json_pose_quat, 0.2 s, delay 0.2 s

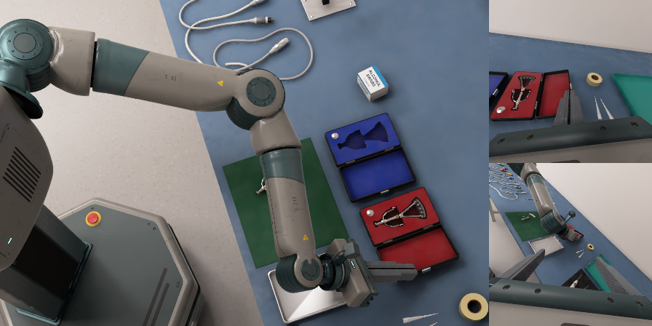R 680 -133 1036, 32 78 -54, 94 -19 29, 128. L 832 152 847, 74 38 -55, 58 -77 27, 2. Camera 789 -263 2335, -22 34 -92, 94 32 -11
{"right": {"position": [0.680, -0.133, 1.036], "rotation": [0.194, -0.633, -0.607, -0.441], "gripper": 0.128}, "left": {"position": [0.832, 0.152, 0.847], "rotation": [0.034, -0.812, -0.340, -0.473], "gripper": 0.002}}

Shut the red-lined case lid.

{"right": {"rotation": [0.192, -0.633, -0.607, -0.440]}, "left": {"position": [0.823, 0.166, 0.874], "rotation": [-0.125, -0.750, -0.407, -0.505], "gripper": 0.000}}
